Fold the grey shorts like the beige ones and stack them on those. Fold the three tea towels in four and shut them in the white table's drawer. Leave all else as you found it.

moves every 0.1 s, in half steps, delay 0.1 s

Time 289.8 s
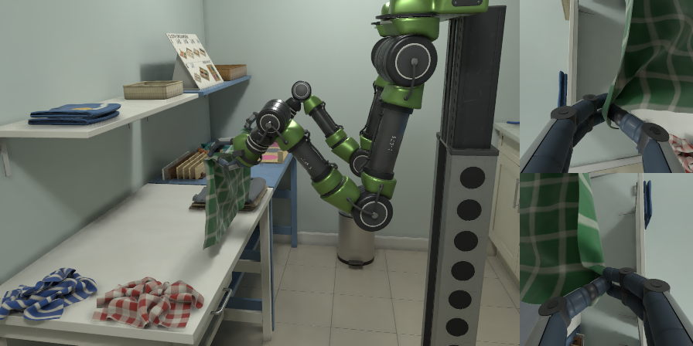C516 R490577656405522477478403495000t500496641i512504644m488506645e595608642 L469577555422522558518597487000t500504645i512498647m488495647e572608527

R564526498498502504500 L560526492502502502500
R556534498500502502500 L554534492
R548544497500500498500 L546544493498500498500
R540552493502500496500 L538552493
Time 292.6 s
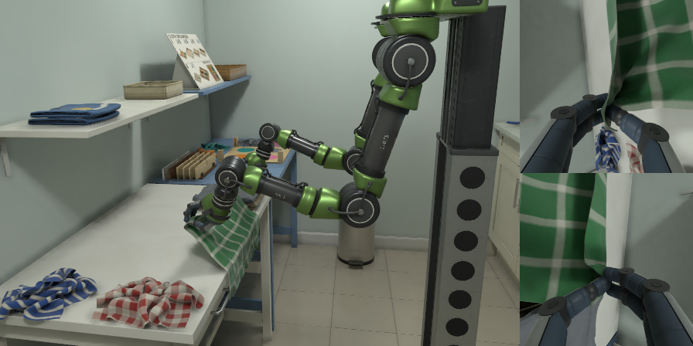C516 R465628663415548480453413489000t500496641i512505644m488506645e584605644 L444628562430549552539587470000t500504645i512498647m488495647e560605530

R452544509502500492500 L452544509496500494500
R452542509502500492500 L452542511496500494500
R450540509502500492500 L450540511494500494500
R448538512502500494500 L448538512496500494500
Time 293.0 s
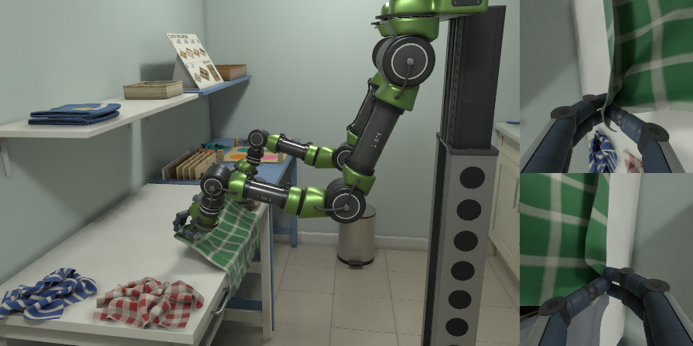C516 R456636665417553480449415488000t500496641i512505644m488506645e575602647 L435636563432552551542585468000t500504645i512498647m488495647e551602531

R448534512502502494500 L448536510496500494500
R456528509 L456528507
R466520507502500496500 L466520507496500496500
R482512505 L480510505
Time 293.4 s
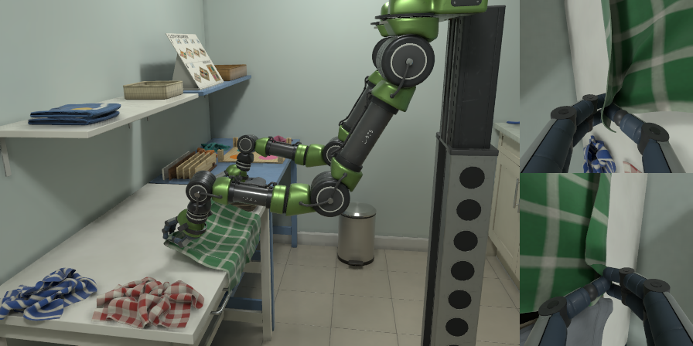C516 R448641667419555481446417488000t500496641i512505644m488506645e567598649 L427642565434555550544583467000t500504645i512498647m488495647e543598532

hold
R500500500
hold
hold
